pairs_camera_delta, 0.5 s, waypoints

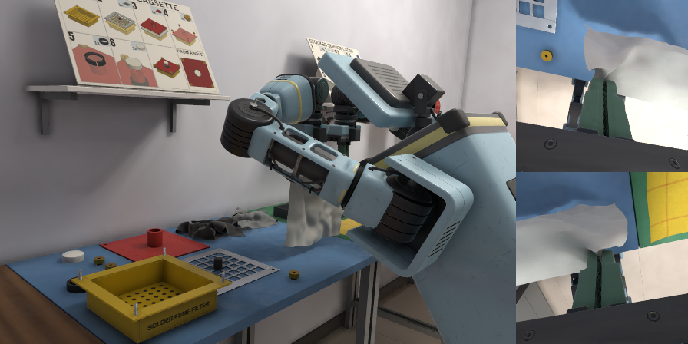R 253 -19 1275, -3 99 15, 67 -9 73, 2. L 131 -7 1138, -4 99 15, 67 -9 74, 2. Base. Camera 410, 4 -99 -15

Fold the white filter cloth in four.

R: position x=-18 y=+29 z=+20 rotation rx=+0.2 ry=-0.1 rz=+0.2 grip=-2 | L: position x=-18 y=+29 z=+19 rotation rx=+0.0 ry=+0.0 rz=-0.1 grip=-2 | base forward=+0 left=+0 turn_left=+0.0
